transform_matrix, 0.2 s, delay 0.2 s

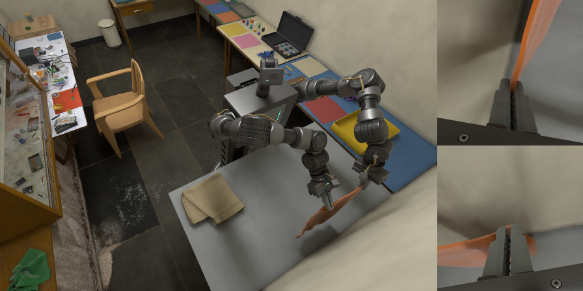R 633 -76 1216, 74 0 -68, 0 -100 0, 4. L 642 121 1206, 32 0 -95, -95 0 -32, 3. Base. Camera 653 -599 2038, -49 28 -83, 49 87 1
right matrix: 0.675 0.004 0.738 0.633 0.002 -1.000 0.004 -0.076 0.738 -0.001 -0.675 1.216; gripper: 0.004
left matrix: 0.003 -0.946 0.323 0.642 -1.000 -0.003 0.001 0.121 0.000 -0.323 -0.946 1.206; gripper: 0.003
base: 0.000 0.000 0.000

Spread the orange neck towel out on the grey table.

right matrix: 0.694 0.002 0.720 0.632 0.006 -1.000 -0.003 -0.078 0.720 0.007 -0.694 1.176; gripper: 0.000
left matrix: 0.011 -0.947 0.321 0.642 -1.000 -0.008 0.011 0.123 -0.008 -0.322 -0.947 1.167; gripper: 0.000
